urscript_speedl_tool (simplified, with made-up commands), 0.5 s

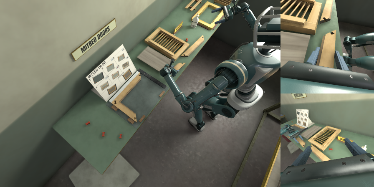R 614 868 1122, -92 38 -2, -6 -8 100, 110. L 309 1109 780, 56 61 56, 71 0 -70, 49. Base. Camera 1131, 1 90 44, 100 -1 0

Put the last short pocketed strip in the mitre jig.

right: speedl(in_tool([0.000, 0.000, 0.000, 0.00, 0.00, 0.00]), a=5)
right: rq_move(0)
left: speedl(in_tool([0.037, 0.000, -0.029, 0.00, 0.00, 0.00]), a=5)
left: rq_move(166)
set_base([0.000, 0.000, 0.000])
